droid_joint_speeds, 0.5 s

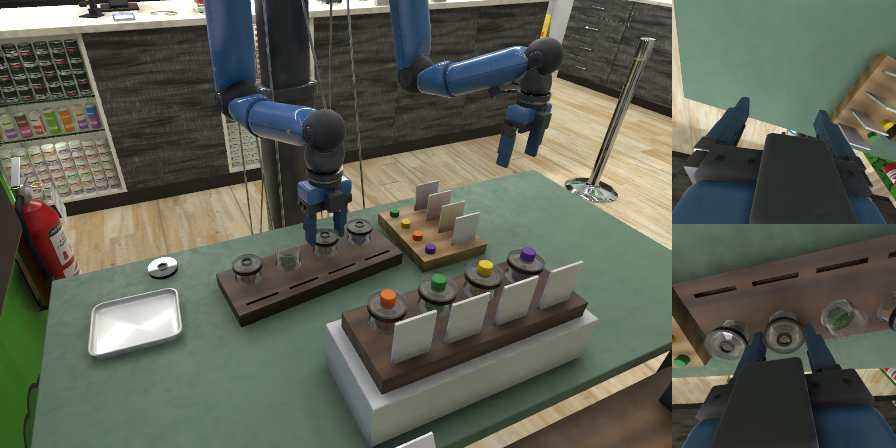R joints -5 -9 111 0 -101 8, 376 -191 933, 0 0 -100, -6 -100 0, 56. L joints 12 7 108 0 -114 -12, 455 296 1011, 0 0 -100, 0 -100 0, 94. Torso joints 829. Base. Camera 1001 -597 1466, -68 47 -56, 56 83 1

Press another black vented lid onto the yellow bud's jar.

[0.00, 0.00, 0.01, 0.00, -0.01, 0.00, 0.51, 0.00, 0.00, -0.01, 0.00, 0.00, 0.00, 0.00, 0.000, 0.000, 0.000, 0.000]
